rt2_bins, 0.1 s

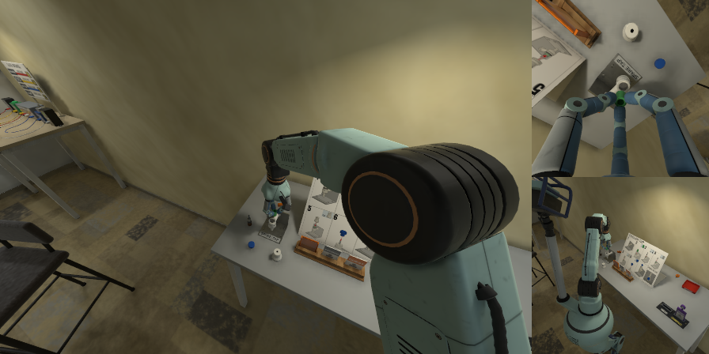R 478 253 151, 0 0 -100, 6 100 0, 13, tips 0 -15 146, 13 8 146, -12 6 146. Base. Camera 57 223 666, 76 11 -65, 15 -99 0

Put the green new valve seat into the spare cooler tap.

0 128 129 128 128 128 129 254 128 128 128 128 128 128 128 128 128 128 128 128
